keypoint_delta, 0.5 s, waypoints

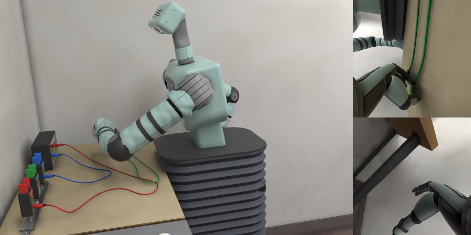R -44 735 1750, -36 91 21, -79 -42 44, 81, tips 13 -10 103, 18 89 104, 3 90 105. L -267 556 1552, -25 77 59, -92 0 -39, 1, tips 14 -29 90, 15 -49 91, 6 -37 56. Base. Camera 1358, -1 26 97, 100 5 0

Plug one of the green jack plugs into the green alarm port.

R499500500501500500501500500t500500500i500500500m500500500 L493473474497499498487498497t501496498i501506497m500500497
